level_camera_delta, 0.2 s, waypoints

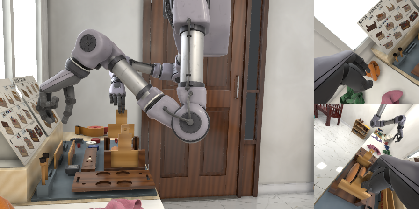R -165 213 1526, 5 100 -3, 12 -4 -99, 2, tips 15 37 125, 21 53 126, 5 54 125, -12 43 56, -28 41 51. L -265 145 853, 0 100 0, 100 0 -10, 21, tips 15 -29 124, 22 -65 125, 5 -65 125, -11 -40 66, -27 -38 59. Base. Camera 438, 0 12 99, 100 -2 0

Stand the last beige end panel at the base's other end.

R500501500500500500499t507536482i498478490m500485492r500500500l500500500 L500500500500500500501t500500500i500500500m500500500r500500500l500500500 B500500500
